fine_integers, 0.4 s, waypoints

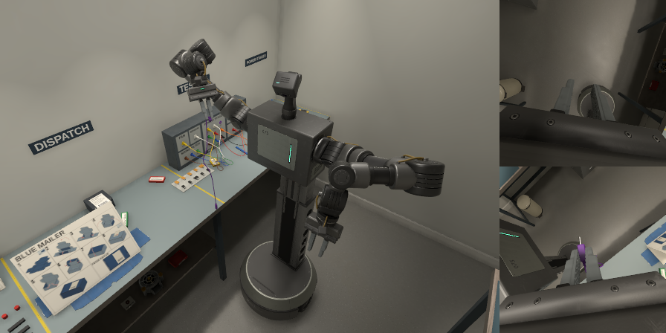R 348 -192 685, 19 48 -86, 89 -44 -5, 11. L 436 394 412, 28 1 -96, 4 -100 0, 30. Base. Camera 1032 607 1231, -60 -51 -61, -65 76 0
34783,-19195,68528,-23508,-14369,-6116,1071,43642,39371,41234,-31025,-645,-4486,2974,0,0,0

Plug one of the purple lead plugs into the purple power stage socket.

34772,-19317,68520,-23493,-14358,-6133,0,43653,39261,41266,-31014,-641,-4482,2974,2,0,-786
